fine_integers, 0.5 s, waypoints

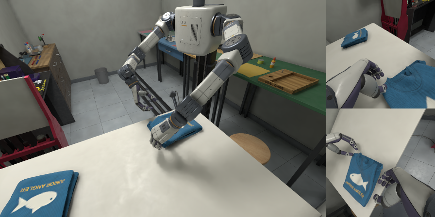R 564 81 887, -55 71 -44, 69 9 -72, 33, tips 15 23 124, 21 71 125, 4 71 125, -12 71 122, -27 73 110. L 697 276 856, -22 -23 -95, -88 47 9, 23, tips 15 -28 124, 21 -66 126, 4 -66 126, -13 -66 121, -27 -68 109. Base. Camera 1024 629 1362, -57 -58 -58, -69 72 -5
56406,8073,88746,-16097,-12282,17,3342,1502,2279,12404,2104,7133,12490,385,7109,12503,-1243,7129,12158,-2730,7286,10955,69726,27600,85554,14760,-24088,1152,2313,1505,-2781,12415,2102,-6587,12556,373,-6602,12556,-1271,-6628,12135,-2729,-6798,10938,0,0,0

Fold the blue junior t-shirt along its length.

56403,8075,88750,-16097,-12283,18,3345,1503,2290,12404,2107,7165,12492,382,7116,12500,-1240,7135,12155,-2728,7285,10956,71291,27803,88377,14849,-24625,2190,2326,1541,-2690,12488,2103,-6580,12557,363,-6656,12486,-1268,-6633,12132,-2704,-6802,10945,0,0,-4
